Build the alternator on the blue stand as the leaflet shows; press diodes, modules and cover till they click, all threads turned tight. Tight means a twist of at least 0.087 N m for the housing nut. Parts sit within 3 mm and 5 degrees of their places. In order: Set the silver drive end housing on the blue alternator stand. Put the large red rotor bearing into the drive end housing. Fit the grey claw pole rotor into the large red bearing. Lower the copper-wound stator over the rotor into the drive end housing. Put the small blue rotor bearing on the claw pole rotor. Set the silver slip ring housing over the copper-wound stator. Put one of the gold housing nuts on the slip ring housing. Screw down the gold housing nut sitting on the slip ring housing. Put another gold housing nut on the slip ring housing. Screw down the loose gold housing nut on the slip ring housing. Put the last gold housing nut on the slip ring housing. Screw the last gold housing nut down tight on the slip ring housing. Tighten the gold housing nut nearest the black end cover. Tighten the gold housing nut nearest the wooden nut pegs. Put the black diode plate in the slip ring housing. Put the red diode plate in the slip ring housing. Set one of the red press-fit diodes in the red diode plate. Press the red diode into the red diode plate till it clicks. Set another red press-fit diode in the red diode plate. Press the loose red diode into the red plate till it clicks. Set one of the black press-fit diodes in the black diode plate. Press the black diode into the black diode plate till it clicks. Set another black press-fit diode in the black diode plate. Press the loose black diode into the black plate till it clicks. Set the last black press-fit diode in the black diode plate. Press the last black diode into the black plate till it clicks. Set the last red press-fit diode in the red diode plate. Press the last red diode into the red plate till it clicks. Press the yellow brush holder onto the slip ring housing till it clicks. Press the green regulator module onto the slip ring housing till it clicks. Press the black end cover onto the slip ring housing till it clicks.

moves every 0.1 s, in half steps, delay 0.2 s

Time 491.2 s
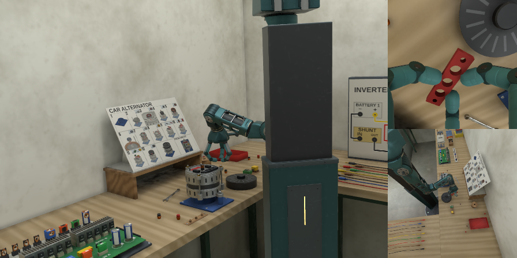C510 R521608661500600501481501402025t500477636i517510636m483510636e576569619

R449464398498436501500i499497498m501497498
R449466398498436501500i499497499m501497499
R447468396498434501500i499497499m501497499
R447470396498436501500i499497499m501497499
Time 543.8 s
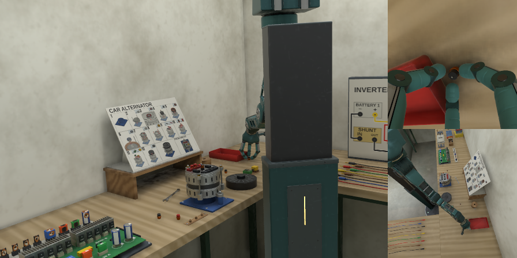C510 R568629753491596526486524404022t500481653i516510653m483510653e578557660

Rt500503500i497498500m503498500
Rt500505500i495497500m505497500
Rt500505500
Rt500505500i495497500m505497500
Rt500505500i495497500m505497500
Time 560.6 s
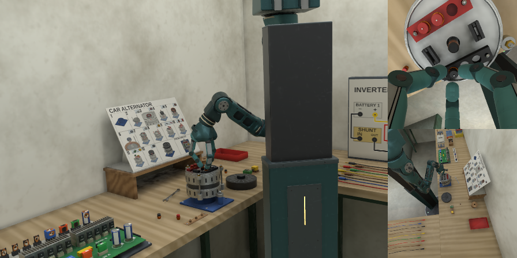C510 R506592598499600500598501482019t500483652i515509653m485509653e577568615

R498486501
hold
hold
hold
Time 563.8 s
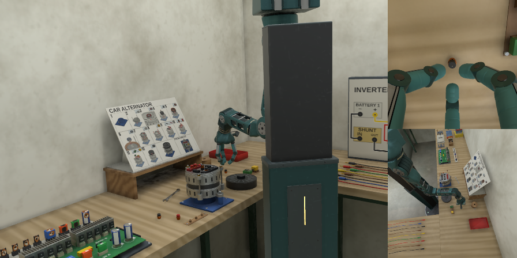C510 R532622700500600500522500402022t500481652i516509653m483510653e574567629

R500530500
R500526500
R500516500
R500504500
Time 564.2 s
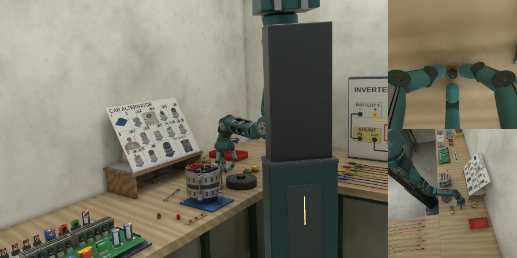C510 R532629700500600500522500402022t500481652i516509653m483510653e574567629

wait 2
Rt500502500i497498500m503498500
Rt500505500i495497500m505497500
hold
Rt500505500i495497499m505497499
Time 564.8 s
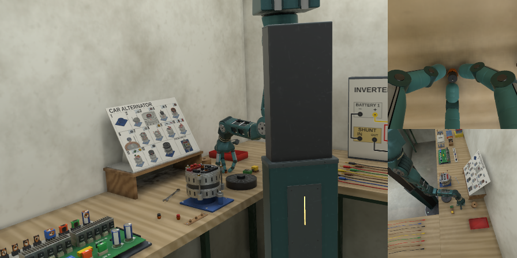C510 R532629700500600500522500402018t500483652i515508653m485509653e574567629

Rt500505500i495497499m505497499
Ri497499500m505497500
Rt500503498i495497497m505497497
Rt500507496i490494494m510494494
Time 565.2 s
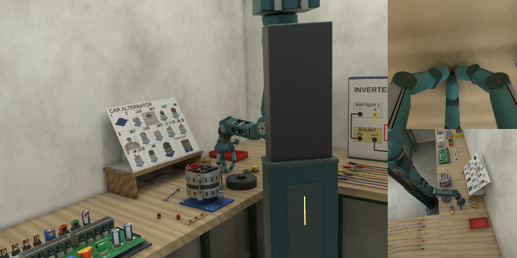C510 R532629700500600500522500402010t500487653i511507653m488507653e574567629

Rt500510493i485492490m514492490
Rt500510495i487492492
Rm513493492
hold
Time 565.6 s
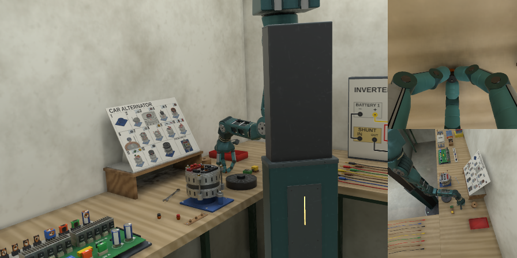C510 R532630700500600500522500402008t500488652i510506652m490506652e574567629

hold
R500496500
R500492500
R500488500
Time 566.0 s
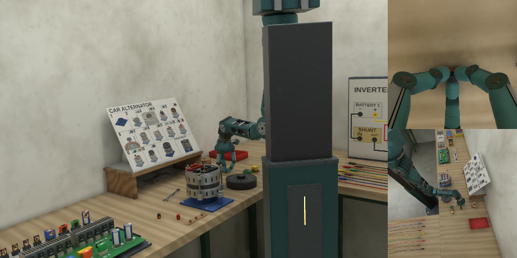C510 R532629700500600500522500402008t500487652i510506652m490506652e574567629

R500486500
R498478494500498500500
R496468485500494500500
R491456461500486500500
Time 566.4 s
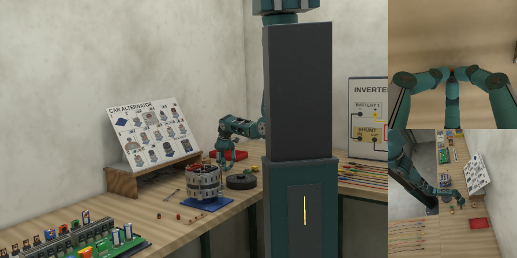C510 R532626699500600500522500403008t500487652i510506652m490506652e574567628

R487450435499478498500
R480446412500470500500
R477446399498466501500
R475448391498464501500
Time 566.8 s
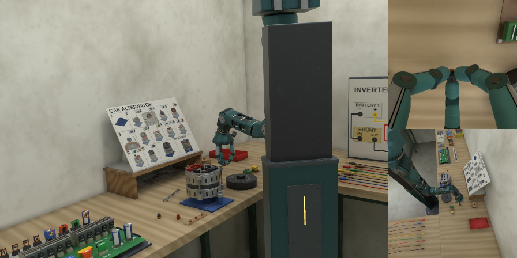C510 R529615686500600501537501407008t500488652i510506652m490506652e579568621

R475452391498462501500
R474454389498462499500
R474456389498462499500
R473460387498460501500
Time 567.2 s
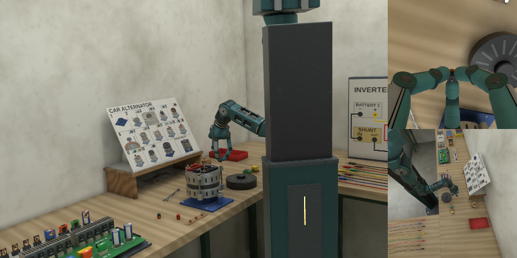C510 R523604663500600501561500421008t500488652i510506652m490506652e587568614

R473462385498460501500
R473464385498460501500
R473468385496460499500
R470470384496462499500
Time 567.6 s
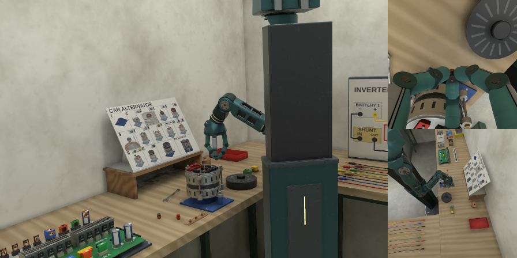C510 R518596638500600501582501443008t500488652i510506652m490506652e590568615

R470474384498462501500
R472482388498462501500
R474492397498464501500t500510495i490493494m512492493
R481506424498474499500
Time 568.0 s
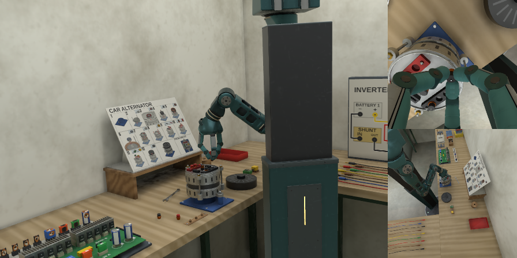C510 R512590613500600501595500469007t500487652i509505652m490506652e584568617

R489516453498486499500
R492514479498494501500
R496506495
R500500500498500501500
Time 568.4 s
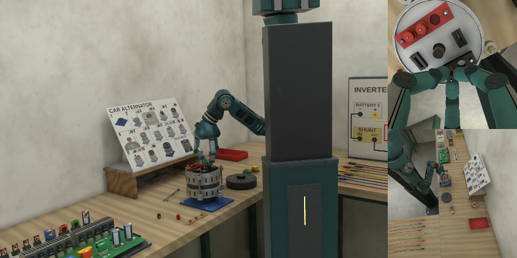C510 R510592602501600501598500482007t500487652i509505652m490506652e581568616

R500500500498500501500t500511494i490493493m512492492
Ri490493494m512492493
Ri490493494m512492493
R502506501i490493494m512492493
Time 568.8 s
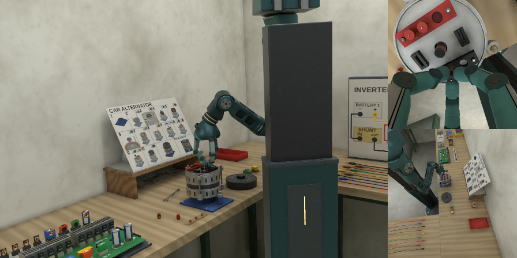C510 R510592602500600500598500482007t500487652i509505651m489506652e581568616

R502510501i490493494m512491493
R502512501i490493494m512491493
R502510499i490493494m512491492
Ri490493494m512491492
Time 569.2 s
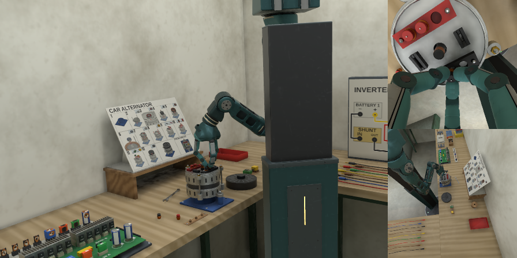C510 R510594602500600500598500482007t500487652i509505652m489506652e582568617

Ri490493494m512491492
Ri490493494m511491493
Ri491493494m511491493
Rt500508496i493494496m509493495
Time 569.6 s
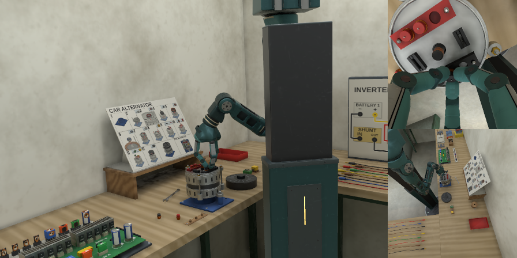C510 R510595602500600500598500482007t500487652i509505652m490506652e582568617

R500500500t500503499i497498499m503498499
Rt500499500i501500500m499500500
R500500500t500499500i501501500m499501500
Rt500498499i502501499m499501499
Rt500498500i502501500m498501500
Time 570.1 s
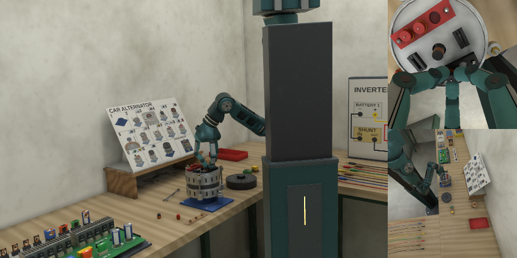C510 R510594602500600500598500482010t500486652i510506652m488507653e582568617

R500498500t500498500i502501500m498501500
R500490500t500499500
R500480500i502501500
R500474500i502501500
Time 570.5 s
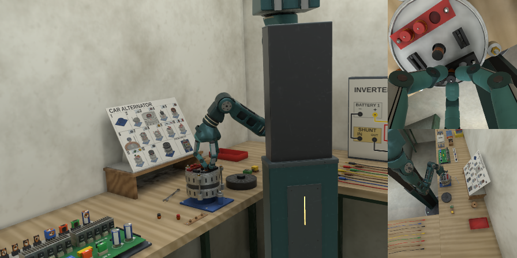C510 R510594602500600500598500482014t500484652i512507652m486508652e582568617

R500474500i502501501m499501500
Rt500499501
R500496500
hold
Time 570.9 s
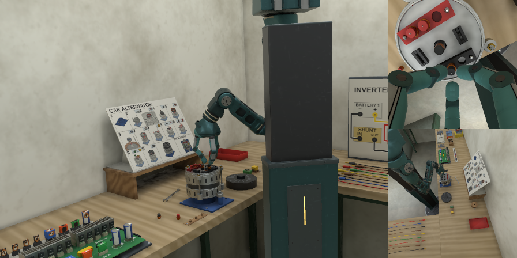C510 R510589602500600500598500482017t500484652i514508652m486508652e579568616

hold
Rt500503500i497498500m502499500
R498502501t500506500i495497500m504498500
hold
R498502499t500506500i495497500m504497500
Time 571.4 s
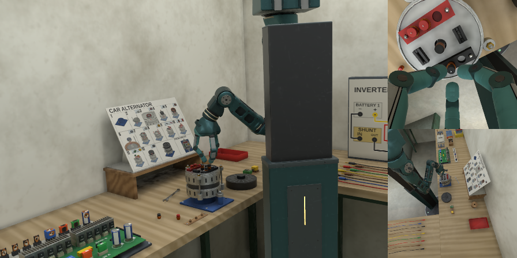C510 R510589602500600500598500482014t500485653i513507653m486508653e579568616

Rt500506500i495497500m505497500
R500502500t500506500i495497500
R500506500t500505500i495497500m505497500
R500510500i496498499m505497500
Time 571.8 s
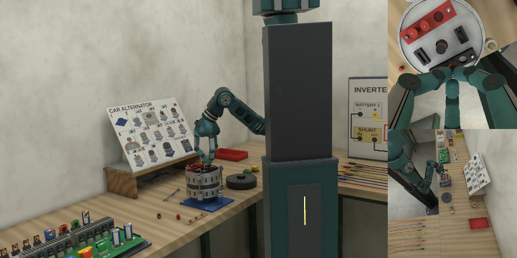C510 R510589602500600500598500482002t500492653i508504653m491505653e579568616

R502510499t500505498i494497497m505497498
R500510500t500506497i493496496m505497497
R500512500i494497497
R500516500t500517490i479488485m520489486
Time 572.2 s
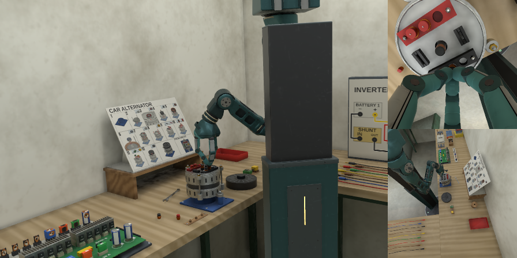C510 R510591602500600500598500482000t500493654i507504654m493504654e580568616

R499520498t500532476i462478463m536479465
R499526498500500500500t500540465i455474445m544475448
R499530498
R498534499t500539467
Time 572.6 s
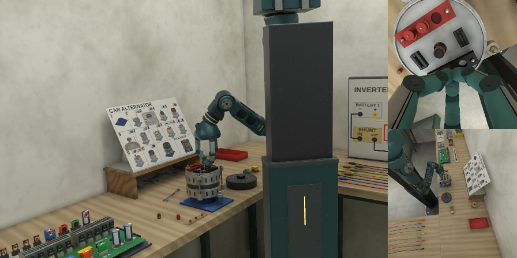C510 R510593602499600500598501482000t500495652i506504653m493504652e582568616

R498532499i455474446
hold
hold
R498530499
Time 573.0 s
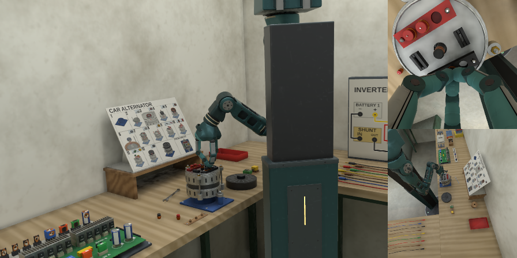C510 R510593602498600500598502482000t500495653i506504653m493504653e582568617

R498524501
R498516501
R498508501
R498502501
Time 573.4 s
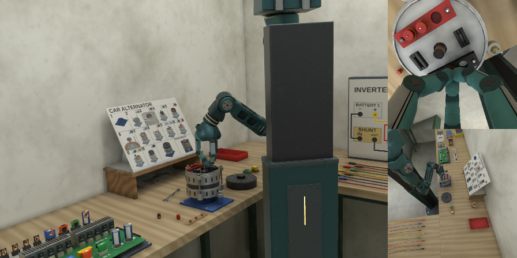C510 R510593602499600500598501482000t500495653i506504653m493504653e582569616

R500500500
hold
hold
Rt500536470i457475451m541476453
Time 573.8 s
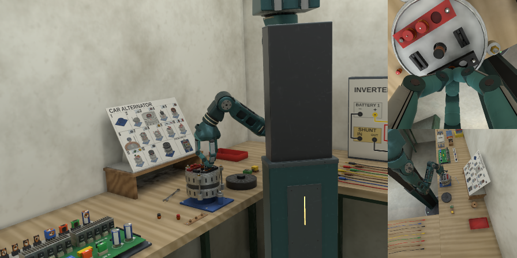C510 R510593602500600500598500482000t500495653i506504653m494504653e582569616

Rt500521484i472484474m527484475
Rt500498497i496498494m503498495
Rt500488500i508505499m492505500
Rm491505500
hold
Rm496502501
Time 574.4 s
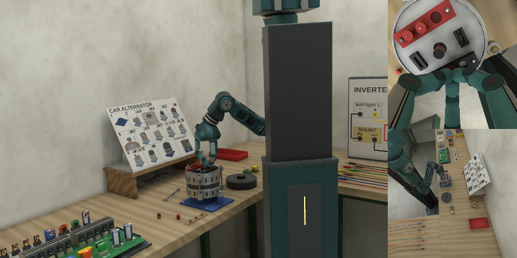C510 R510593602500600500598500482005t500489651i509505651m491505651e582568616

hold
hold
hold
R500496500
R500484500
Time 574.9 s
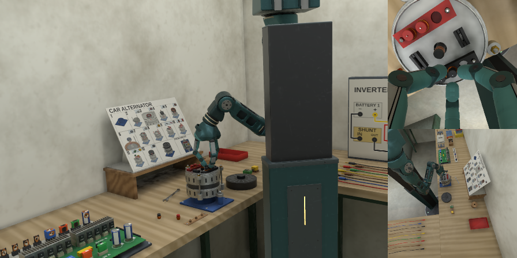C510 R510593602500600500598500482018t500483652i514508652m485509652e582568617

R500476500
R498476499
R498482501
R500492500
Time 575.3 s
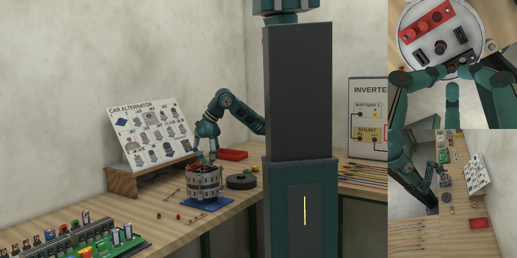C510 R510589602500600500598500482018t500483652i514508652m485509652e579568616

hold
hold
hold
R480500489t500498500i502501500m498501500
R458502476500498500500
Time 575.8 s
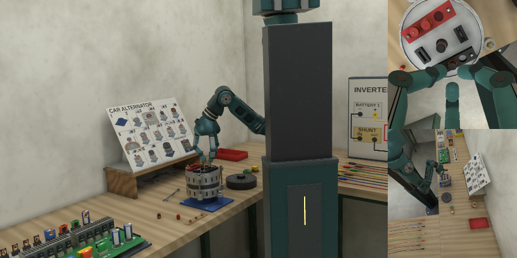C510 R510588602500600500598500482018t500483652i514508652m485509652e579568615

R434508464
R417514452500496500500
R409518446
R406522445500498500500
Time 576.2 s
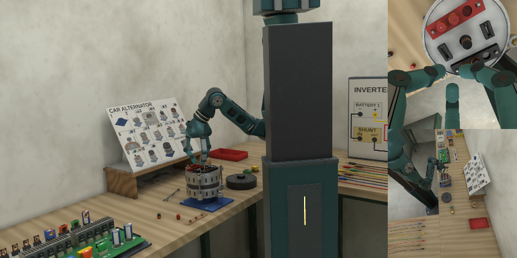C510 R497590594500600500599500483022t500481652i516509652m483510652e567567611

R407530447501496502500
R409538448499496502500
R416550450
R423560454499498502500
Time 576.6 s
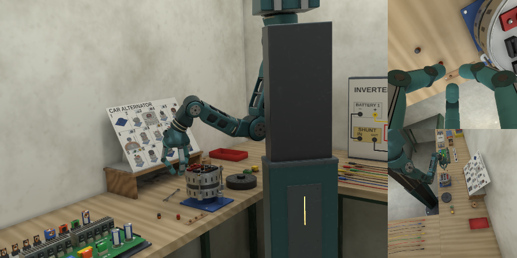C510 R477596582501600500599499486022t500481652i516509652m483510652e551561603

R439572465
R456576475499498502500
R475564486
R493546496
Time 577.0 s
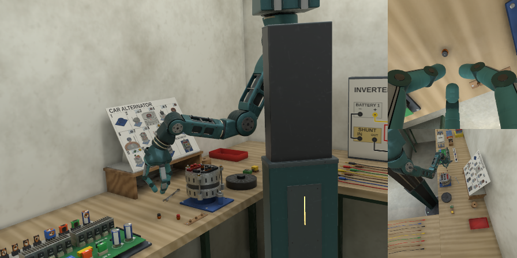C510 R463611574501600500599499487022t500481652i516509652m483510652e541555598

R500524500
hold
hold
R501522502
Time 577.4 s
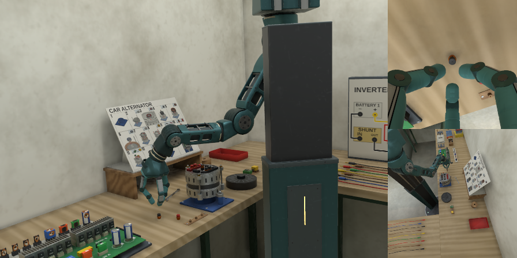C510 R462617573500600500599500487022t500481652i516509652m483510652e540554598

R500542500
R500542500
R500534500
R500530500
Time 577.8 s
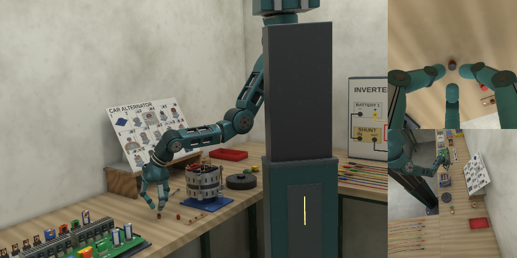C510 R462624574500600500599500487022t500481652i516509652m483510652e539554597

R500526500
R500516500
hold
hold
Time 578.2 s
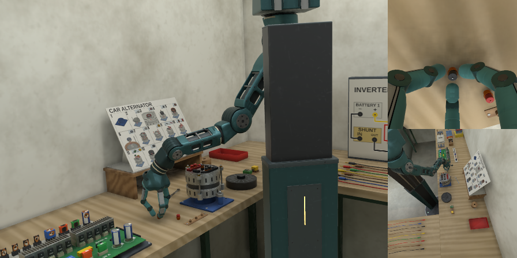C510 R462629574500600500599500487022t500481652i516509652m483510652e537553597

hold
hold
hold
R502500501
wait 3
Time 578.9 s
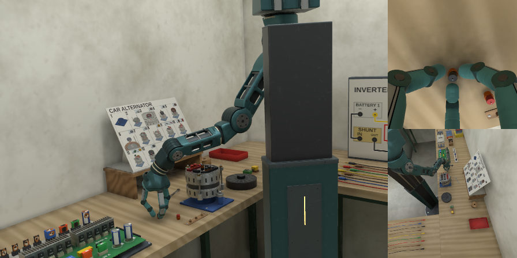C510 R462629574500600500599500487022t500481652i516509652m483510652e538553597

Rt500505500i496498500m504498500
hold
Rt500505500i496498500m504497500
Rt500505500i496498500m505497500
Rt500505500i496498500
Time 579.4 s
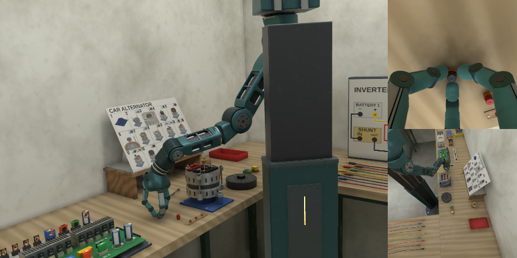C510 R462629574500600500599500487014t500485653i513508652m486508653e538553597

Rt500505500i496498500m505497500
Rt500502499i498499499m503498498
Rt500506496i492496495m509495495
Rt500510494i487493492m513492491
Rt500512494i486492492m515492491
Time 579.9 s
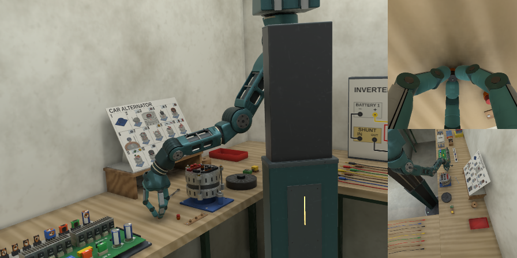C510 R462629574500600500599500487010t500488653i511507653m488507653e538553597

Rt500509496i489494494m512493493
Rt500507497i491495495m510494495
hold
Rt500507496
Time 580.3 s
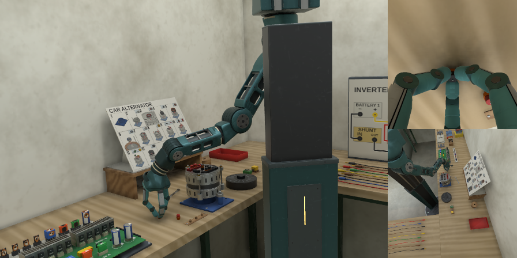C510 R462629574500600500599500487008t500489652i511506652m489506652e538553597

Rm510494494
hold
hold
R500496500
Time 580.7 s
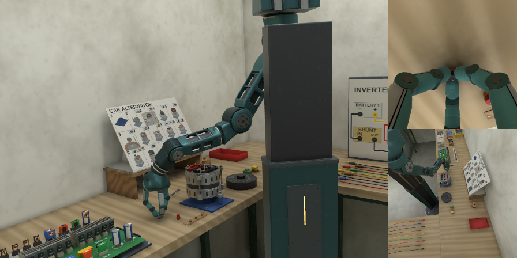C510 R462629574500600500599500487008t500489652i511506652m489506653e538553597

R500490500
R500488500
R502486499
R502478501
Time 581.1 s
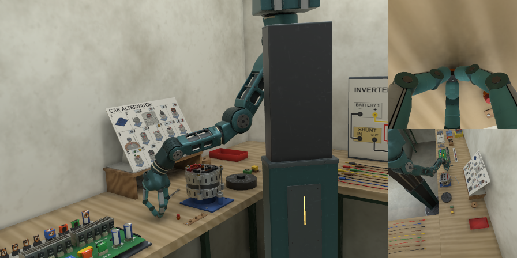C510 R462628574500600500599500487008t500489652i511506652m489506653e538553597

R505466503
R513446509
R525428516
R545418527500502500500
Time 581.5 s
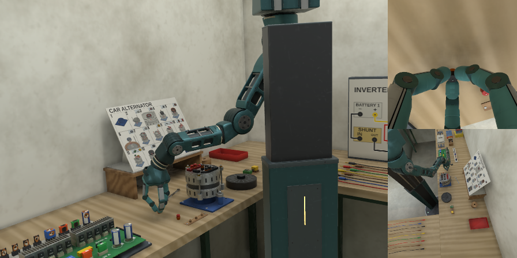C510 R463622574500600500599500487008t500489652i511506652m489506653e541556599

R562416537t500509496i489494494m512493493
R574424544501502498500t500510495i487493492m513492492
R582434548501504498500m514492491
R587442553
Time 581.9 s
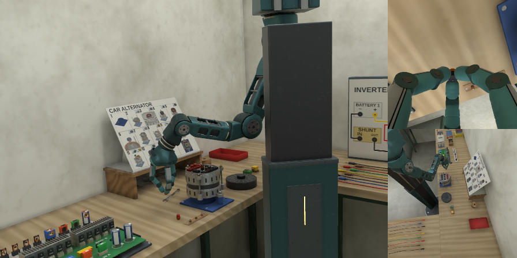C510 R473604581499600500599501486008t500489652i511506652m489506653e552562604

R589450554501502498500
R592460558501504498500m514492492
R595468559
R592482556
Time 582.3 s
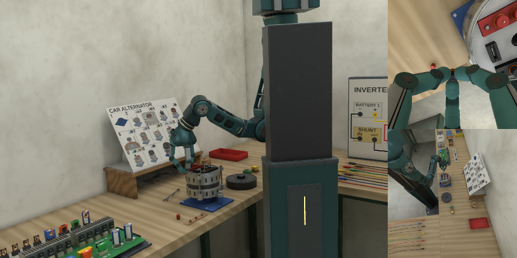C510 R492592592499600500599501484007t500489652i510506652m489506652e566567611

R584496550501502498500
R559514536
R532524520499502498500t500508496i489494494m512493493
R510518508i490495494m510494494
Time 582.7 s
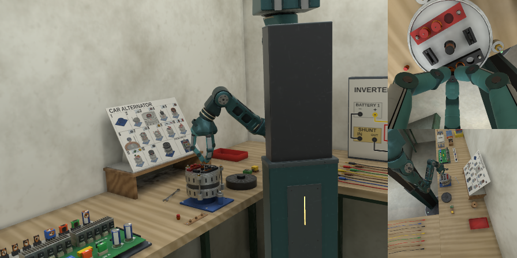C510 R511589604499600500598501482007t500489652i510506652m489506652e582568617

Rt500507497i491495495
hold
R500500500502500499500
hold
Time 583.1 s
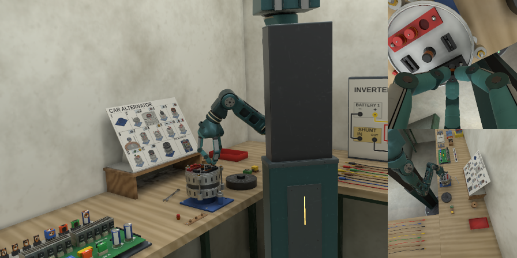C510 R513592605500600500598500482008t500489652i511506652m489506652e585568617

hold
R501504502498500501500
R499508502496500501500
R499508502496500501500
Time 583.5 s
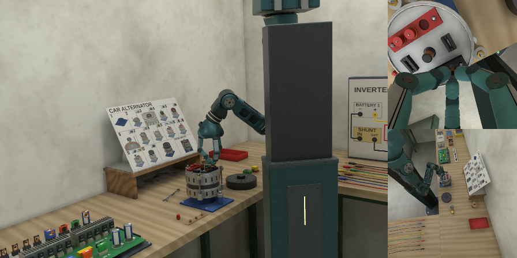C510 R513592605500600500598500482008t500489652i511506652m489506652e585568617

hold
hold
hold
R500504500
